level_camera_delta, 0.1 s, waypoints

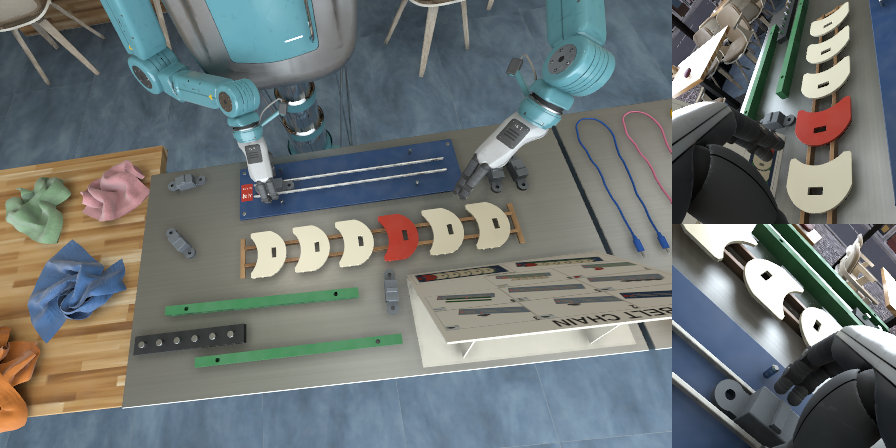R -230 703 394, 0 100 0, 11 0 -99, 51, tips 15 14 124, 21 80 125, 4 80 125. L 231 582 330, 0 100 0, 74 1 67, 96, tips 15 12 123, 21 -106 124, 4 -106 125. Base. Camera 736, -9 93 37, 100 10 0

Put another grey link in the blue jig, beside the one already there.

R500500500501500500507t500498500i501503500m500504500 L500500500501499500500 B499500500
